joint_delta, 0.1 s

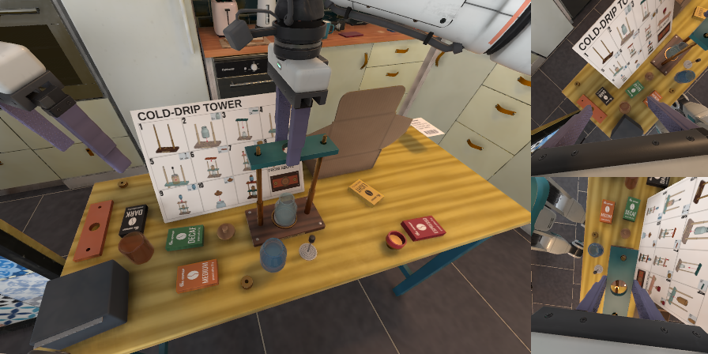R joints 107 5 -88 69 -74 99 -47, 482 16 262, -1 1 -100, 92 40 -1, 57. L joints 141 75 -113 118 -72 97 27, 384 339 295, 20 -6 -98, -26 -96 0, 128. Torso joints 332. Base. Head 8 46. Camera 150 11 522, 69 10 -72, 14 -99 0

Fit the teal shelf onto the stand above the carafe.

R493503496509495492505490 E500500
